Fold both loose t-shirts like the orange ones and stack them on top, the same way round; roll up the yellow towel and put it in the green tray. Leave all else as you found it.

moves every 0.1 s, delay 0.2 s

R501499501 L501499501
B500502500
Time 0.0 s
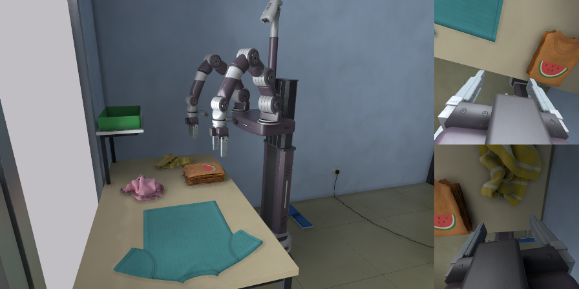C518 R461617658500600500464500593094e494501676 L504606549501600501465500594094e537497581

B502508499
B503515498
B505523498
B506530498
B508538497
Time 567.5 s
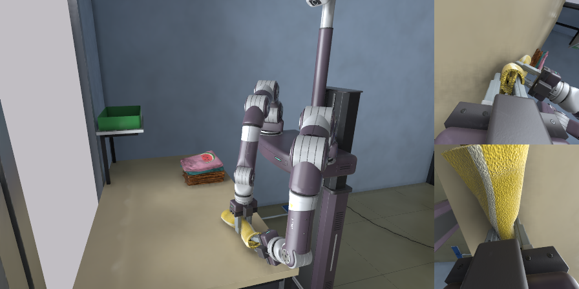C518 R524659469500600499408500462031e539543504 L534652442467549581466414538028e559557408

L506497487498500500500
L506497487
L507496487499500499500
L506496488499500499500
L504498493
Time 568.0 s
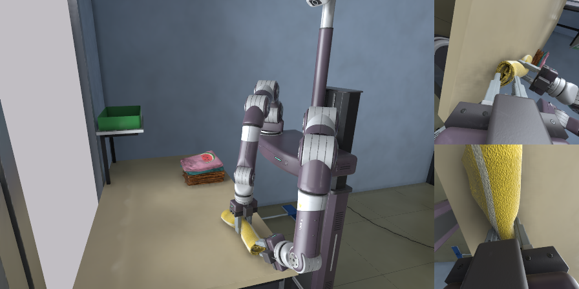C518 R524659469500600500408500462031e539543504 L537651434467551580465415540028e563556406

hold
hold
hold
R501491502 L502492499499500500504
R501482502 L503486496499500500507
R500477502 L503484495499500499500
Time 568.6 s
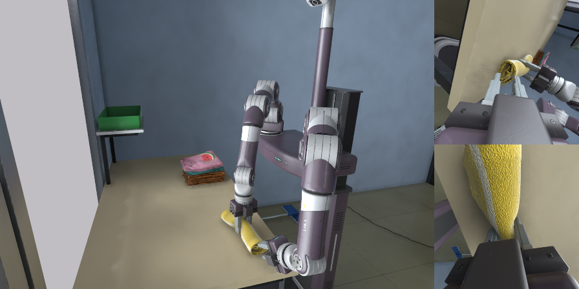C518 R524659469500600500408500462031e539543504 L538650431467551579465415540028e565555405

R499477502500500500497 L503484495499500499503
R498476502 L502484496499500500500
R498476503 L502485497499500500500
R496475505500500501500 L502487498
R494474508500501502500 L502488500499500500504
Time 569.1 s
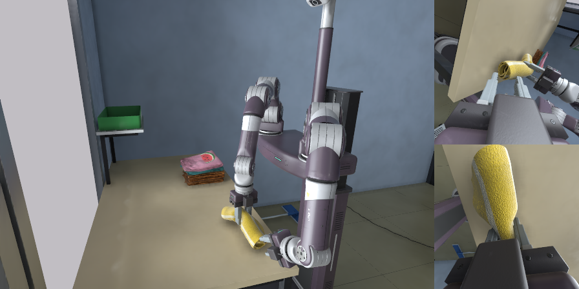C518 R524648469500600499408500462030e540534507 L540643428467553578464417542038e567547405

R490473512500502502500 L501488501
R486472516 L501488501
R482472519500501502500 L500489502499501499500
R480472521500502502500 L500490502499500499503
R479473523500502502500 L500489502
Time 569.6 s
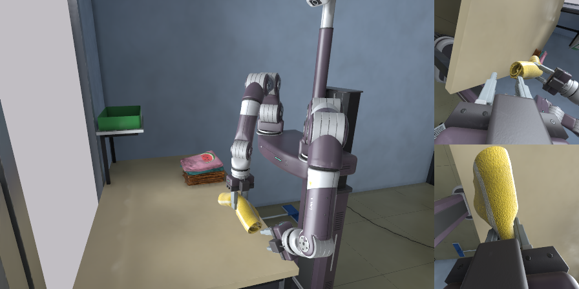C518 R519634474498600499407497463030e540522514 L540636428467555577464417543042e567541406

R478474525500501502500 L501489503
R478476525499501502500 L501490504499501500500
R478478524499502502500 L500490504499501500503
R478480524500502502500 L499490504
R478482524500502502500 L500491505
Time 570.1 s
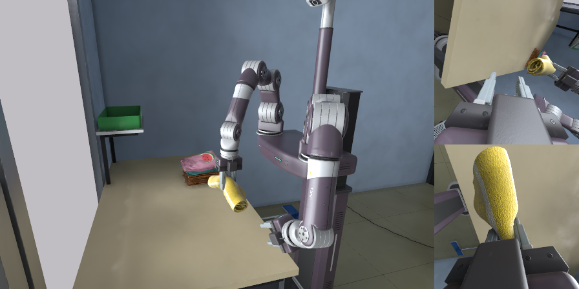C518 R508620486494600497406494466030e537510526 L540631428468556576463418544045e567535408

R478484525500501502500 L500492505
R477484526500501502500 L499492506
R476485527500502502500 L499492507499500500500
R476486529500502502500 L499492508499500500503
R476488530500501502500 L499493509
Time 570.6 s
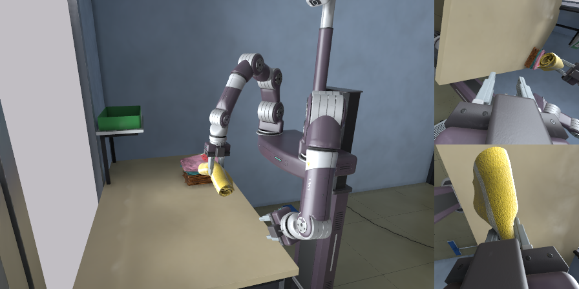C518 R496611499491600496406491469030e535504536 L539627430469556576463419545048e567531410

R475488529500501503500 L498494509
R474489530500502503500 L498494509
R475491529 L498495509
R484495519 L499497507
R494498508
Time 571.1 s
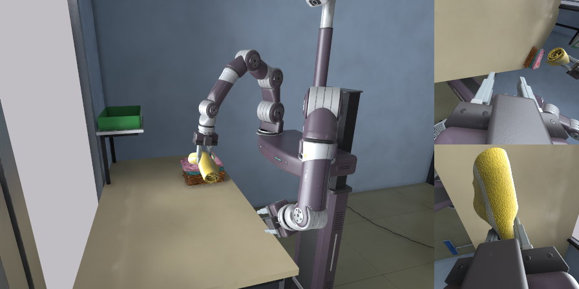C518 R481604516488599495405487472030e532500547 L538624435469557576463419546051e566526413

hold
hold
R501500501500500501500
hold
R501498501 L501498501
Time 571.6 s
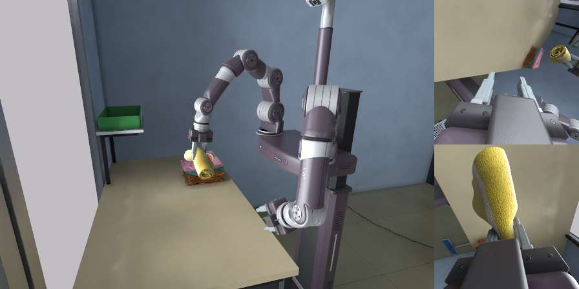C518 R479603520487599496405487472030e531500548 L538623436469557576463419546051e566526413

R501495501e502499501 L501495501e499495499
R501489501e502494501 L501489501e499489500
R500483501e502488501 L501483501e500484502
R500483502e501487501 L500483501e500484502
R500485502e501488500 L500485501e500486501
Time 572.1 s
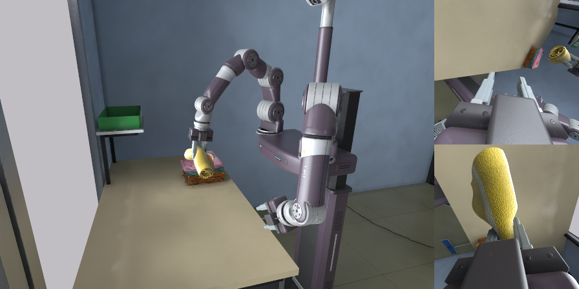C518 R479601519487599496405486472030e532499548 L538621436469557576463419546051e566523413

R501487501e500489500 L501487502e500488500
R501488501e500489500 L501488501e500488500
R501489501e500489499 L501489501e499489500
R501488501e500489500 L501488501e499488500
R501488501e500489499 L500488502e499488500
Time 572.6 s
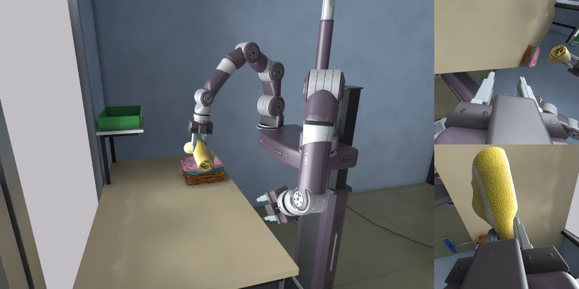C518 R479594520487599496405486472030e533492548 L538614436469557576463419546051e566516414

R501487502e500488500 L500487502e499488501
R501488502e499488500 L501488501e500488501
R500488501e499489499 L501488501e500489500
R500487501e500489500 L501487501e500488500
R501487501e500489500 L501487501e500488500
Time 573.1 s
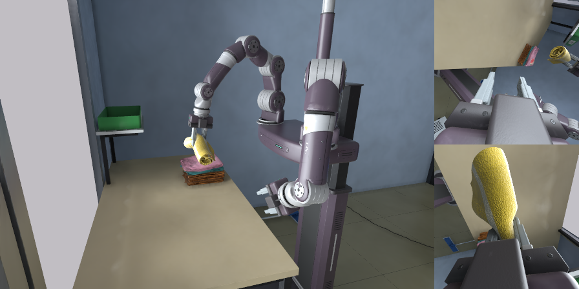C518 R479587520487599496405486472030e533486548 L538607436469557576463419546051e566510414

R501488502e500489500 L501488501e499488500
R501489502e499489499 L501489502e499489500
R501487501e500488500 L500487502e499488501
R501487501e500489500 L500487501e499487501
R500488501e500489500 L501488501e500488500
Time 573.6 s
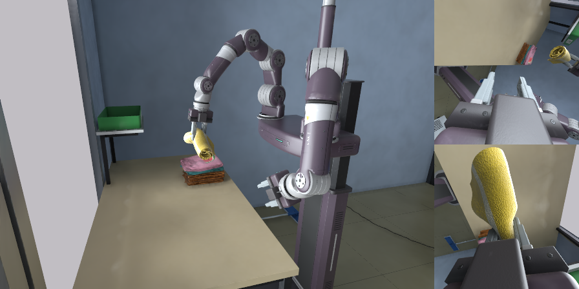C518 R479581520487599496405486472030e533479548 L538601436469557576463419546051e566504414

R500489502e499489499 L501489501e500489500
R501487502e500489500 L501488501e500488500
R501488501e500489500 L501488501e499488500
R501488501e500489499 L501487502e500488501
R501488501e500489500 L501488502e500489501
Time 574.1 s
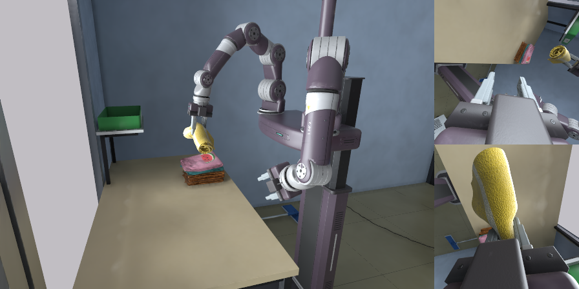C518 R479575520487599496405486472030e533473548 L538595436469557576463419546051e566498414

R501489502e500490500 L500489501e499490500
R501489502e500490500 L500489501e499490500
R500490501e499490499 L501490501e499490500
R501488501e500490499 L501488501e500489500
R501489501e500490500 L501489501e500489500
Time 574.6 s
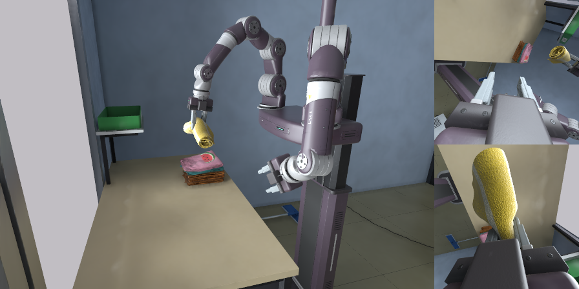C518 R479569520487599496405486472030e533467548 L538589436469557576463419546051e566492414

R501489502e500490500 L501489502e499489500
R501488502e500489500 L501489502e499489500
R500488502e500489500 L501488501e499488501
R501490501e499490499 L501489501e500489500
R501493501e498491498 L500493501e499493499
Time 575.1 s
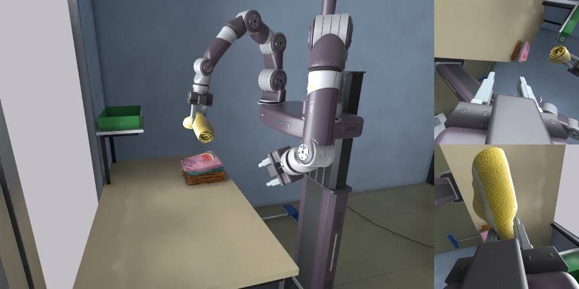C518 R479563520487599496405486472030e533461548 L538583436469557576463419546051e566485414

Re498495498 Le499497499
Re499499499 Le499499499
L501499502
hold
hold
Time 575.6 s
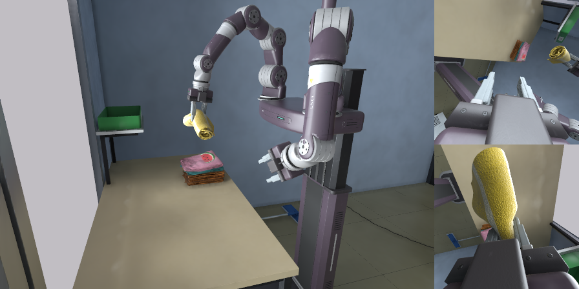C518 R479561519487599496405486472030e532458548 L538581436469557576463419546051e565483413

B501498500
B502491500
B504482499
L499498504 B506473499
L499497506499500499500 B509464499
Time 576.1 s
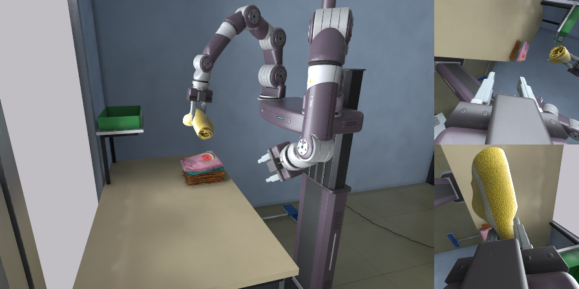C518 R478561521486599496405486472030e531458549 L537581437468557576463419545051e565483414

B511456499
B512450498
B513444498
L501500500 B514439498
B515436498
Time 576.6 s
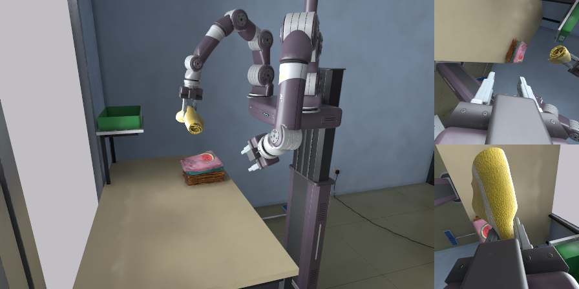C518 R464561546487599496405486473030e518458574 L523581462470558576463419546051e550483439

B516434498
B516432498
B516432498
B516435498
B516437498
